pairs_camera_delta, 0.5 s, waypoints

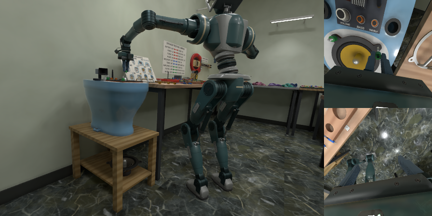R 556 -440 1564, -5 98 17, 91 -3 42, 110. L -268 -281 1206, -5 98 18, 60 -12 79, 17. Base. Camera 846, 5 -98 -18

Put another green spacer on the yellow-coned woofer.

R: position x=+0 y=+0 z=+0 rotation rx=+0.0 ry=-0.1 rz=+0.0 | L: position x=+0 y=+10 z=+3 rotation rx=+0.1 ry=+0.0 rz=+0.0 grip=-16 | base forward=+0 left=+0 turn_left=+0.0
